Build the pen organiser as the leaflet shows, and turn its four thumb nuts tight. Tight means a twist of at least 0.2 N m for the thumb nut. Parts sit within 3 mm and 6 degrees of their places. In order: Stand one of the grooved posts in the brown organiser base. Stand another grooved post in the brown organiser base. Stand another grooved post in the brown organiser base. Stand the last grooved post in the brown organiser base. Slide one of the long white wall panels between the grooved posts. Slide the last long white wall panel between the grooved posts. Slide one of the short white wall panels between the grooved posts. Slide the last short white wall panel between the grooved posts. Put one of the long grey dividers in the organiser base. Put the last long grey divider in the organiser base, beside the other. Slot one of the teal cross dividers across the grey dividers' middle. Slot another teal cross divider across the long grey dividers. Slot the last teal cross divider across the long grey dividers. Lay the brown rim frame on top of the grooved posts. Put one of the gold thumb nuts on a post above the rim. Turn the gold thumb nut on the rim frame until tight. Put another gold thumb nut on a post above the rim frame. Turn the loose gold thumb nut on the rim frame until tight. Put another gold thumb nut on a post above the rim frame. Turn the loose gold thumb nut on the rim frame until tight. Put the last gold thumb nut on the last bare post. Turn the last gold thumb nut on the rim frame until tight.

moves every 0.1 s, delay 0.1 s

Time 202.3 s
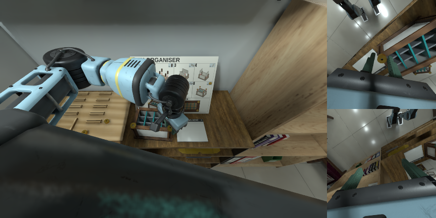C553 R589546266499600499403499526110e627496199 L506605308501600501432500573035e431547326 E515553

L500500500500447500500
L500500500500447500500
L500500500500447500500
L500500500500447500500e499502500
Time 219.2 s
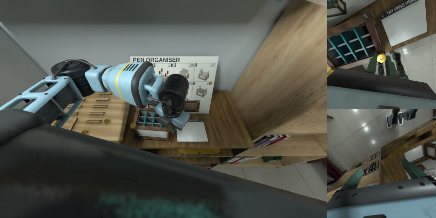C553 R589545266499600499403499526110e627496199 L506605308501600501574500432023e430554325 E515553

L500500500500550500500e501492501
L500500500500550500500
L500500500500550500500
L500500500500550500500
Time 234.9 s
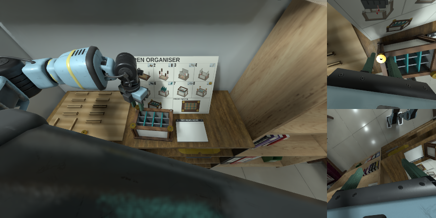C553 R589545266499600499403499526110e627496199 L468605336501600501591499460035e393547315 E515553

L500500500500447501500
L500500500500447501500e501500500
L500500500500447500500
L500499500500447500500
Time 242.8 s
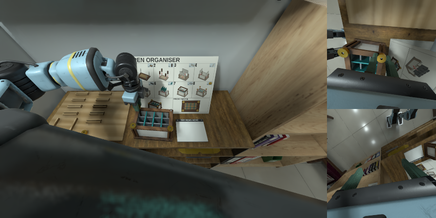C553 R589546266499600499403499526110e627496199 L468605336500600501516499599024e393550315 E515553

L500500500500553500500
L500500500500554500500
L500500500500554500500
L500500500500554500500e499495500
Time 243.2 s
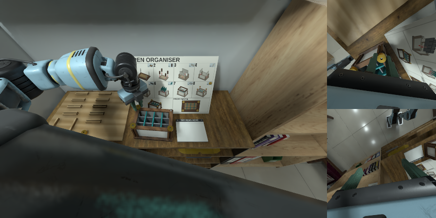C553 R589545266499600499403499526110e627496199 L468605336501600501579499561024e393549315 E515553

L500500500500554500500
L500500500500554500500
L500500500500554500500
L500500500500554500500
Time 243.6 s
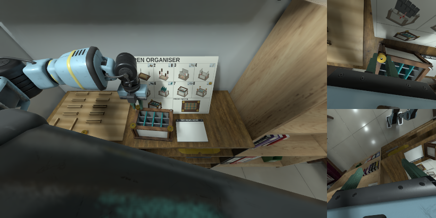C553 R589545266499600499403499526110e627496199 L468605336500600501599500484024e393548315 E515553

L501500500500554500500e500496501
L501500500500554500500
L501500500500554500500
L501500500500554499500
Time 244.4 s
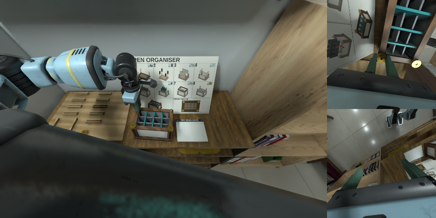C553 R589545266499600499403499526110e627496199 L468605336500600501477501403024e393546315 E515553

L501500500500554500500
L501500500500554500500e500496500
L501500500500554500500
L501500500500554500500
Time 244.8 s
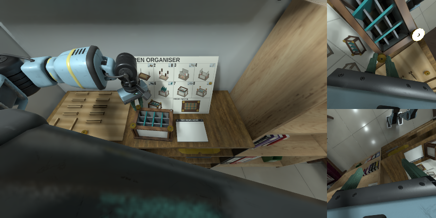C553 R589546266499600499403499526110e627496199 L468605336501600501413501451024e393545315 E515553

L501500500500554500500
L500500500500554500500
L500500500500553500500e500496501
L500500500500551500500
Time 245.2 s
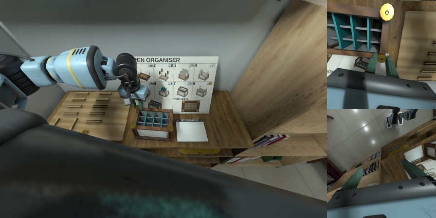C553 R589546266499600499403499526110e627496199 L468606336501600501405500531024e393545315 E515553

L500500500500543500500
L500500500500531500511
hold
L500500500500498500500
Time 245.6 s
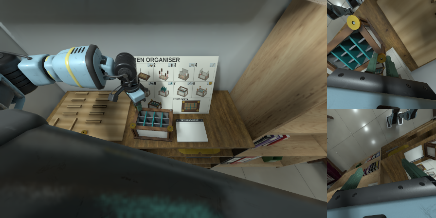C553 R589545266499600499403499526110e627496199 L468605336501600501442500581029e393544315 E515553

L500500500500476500500
L500500500499456500500
L500500499499448500500e501499500
L500500500500447500500
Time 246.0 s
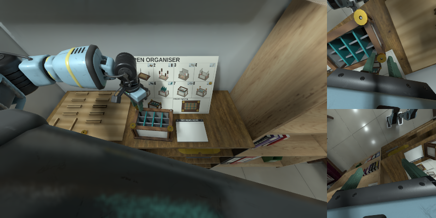C553 R589545266499600499403499526110e627496199 L468605336501600501419500559035e393545315 E515553

L500500500500447500500
L500501500500447500500
L500499501500447500500
L500500500500447500500e501499500
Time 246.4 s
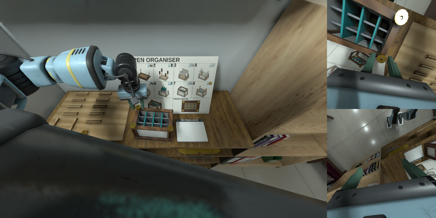C553 R589546266499600499403499526110e627496199 L468605336501600501402501482035e393545315 E515553

L500501500500447500500
L500500500500447500500
L500501499499447500500
L500499500500446500500e500500501
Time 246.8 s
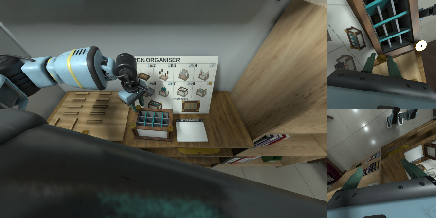C553 R589546266499600499403499526110e627496200 L468606336501600501445501416035e393546315 E515553

L500500500500447500500
L500500500500447500500
L500499500500447500500
L500500500500447500500e501500500
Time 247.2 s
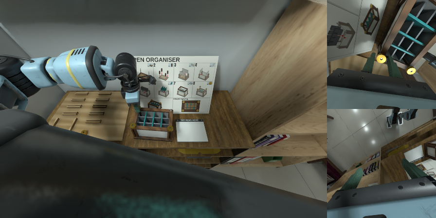C553 R589545266499600499403499526110e627496199 L468605336501600501524501403035e393547315 E515553

L500500500500447500500
L500500500500447500500
L500501500500447500500
L500500500500447500500e501500500
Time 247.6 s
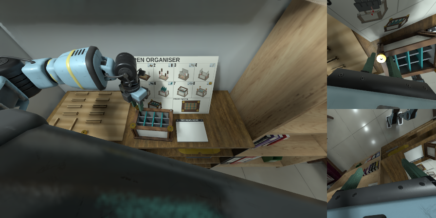C553 R589545266499600499403499526110e627496199 L468605336501600501587500450035e393548315 E515553

L500500500499447500500
L500500500499447500500
L500501500500447501500
L500500500500446501500
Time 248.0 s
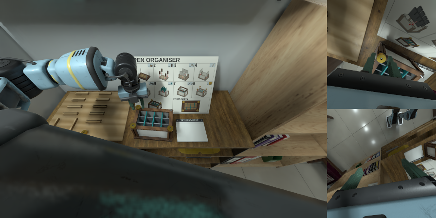C553 R589546266499600499403499526110e627496199 L468605336501600500596499528035e393549315 E515553

L500499500500446500500e500500500
L500500500500449500500
L500500500500459500500
L500500500500470500479
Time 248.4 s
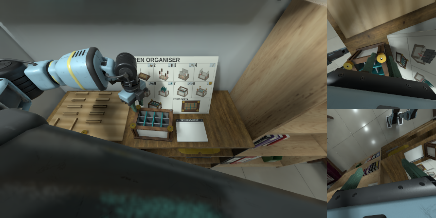C553 R589545266499600499403499526110e627496199 L468605336501600501546499589035e393549315 E515553

L500500500500482500500
L500500500500491500500
hold
hold
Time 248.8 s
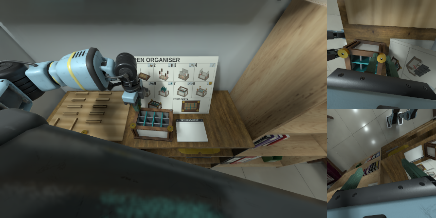C553 R589545266499600499403499526110e627496199 L468605336501600501516499599024e393550315 E515553

L500500500500522500500
L500500500500544500500e500495501
L500500500500551500500
L500500500500551500500
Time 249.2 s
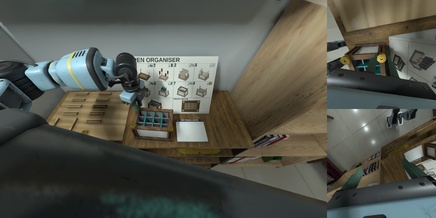C553 R589545266499600499403499526110e627496199 L468605336501600501547499588024e393549315 E515553

L500500500500552500500
L500500500500552500500
L500500500500552500500e500495500
L500500500500552500500
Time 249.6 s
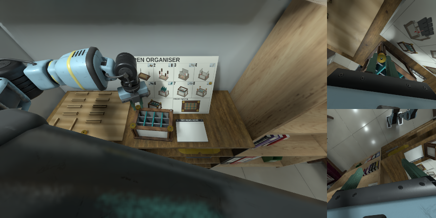C553 R589545266499600499403499526110e627496199 L468605336501600501596499529024e393549315 E515553

L500500500500552500500
L500500500500552500500
L501500500500552500500
L501500500500552500500e500496501
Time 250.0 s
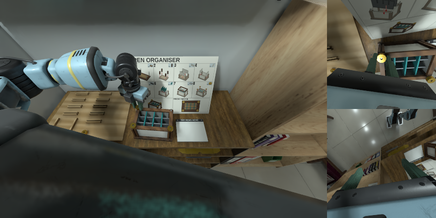C553 R589546266499600499403499526110e627496199 L468605336500600501588500452024e393548315 E515553

L501500500500552499500
L501500500500551499500
L501500500500551500500
L501500500500552500500e500496500
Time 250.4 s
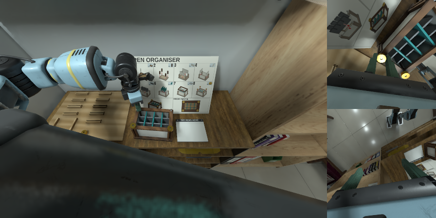C553 R589545266499600499403499526110e627496199 L468605336500600501528501404024e393547315 E515553

L501500500500552499500
L501500500500550499500
L501500500500541500500
L501500500500532500500
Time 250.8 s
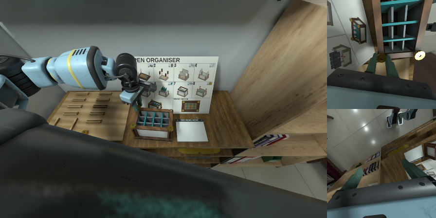C553 R589546266499600499403499526110e627496200 L468606336501600501453501412024e393546315 E515553

L501500500500528500500
L501500500500526500500
L501500499500522500500
L501500499500516500500e500496501
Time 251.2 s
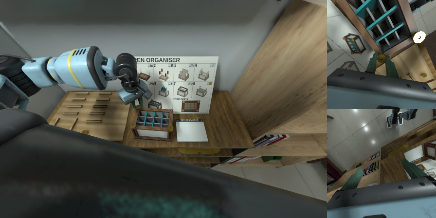C553 R589546266499600499403499526110e627496199 L468606336501600501420501441024e393546315 E515553

L501500499500509500500
hold
hold
hold
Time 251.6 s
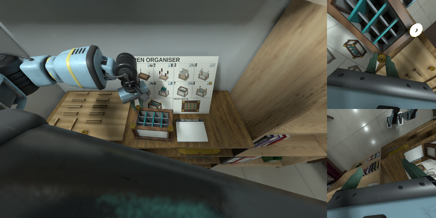C553 R589545266499600499403499526110e627496199 L468605336500600501412501453024e393545315 E515553

L501500500500501499514
hold
hold
hold
hold
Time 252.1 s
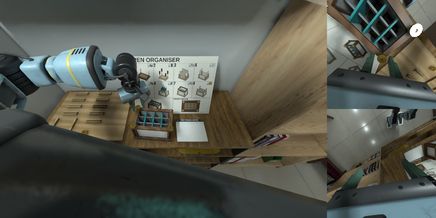C553 R589545266499600499403499526110e627496199 L468605336501600501412501453038e393545315 E515553

L499495500
L498488499500500500510
L494482498500498500500
L487480496500495501500
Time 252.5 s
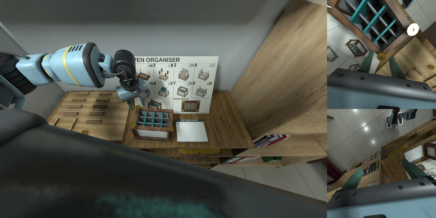C553 R589545266499600499403499526110e627496199 L467602336501600501412502453048e393544315 E515553

L477490493499489501500
L468502490499485500500
L464510488500483500500
L463511488500483500500
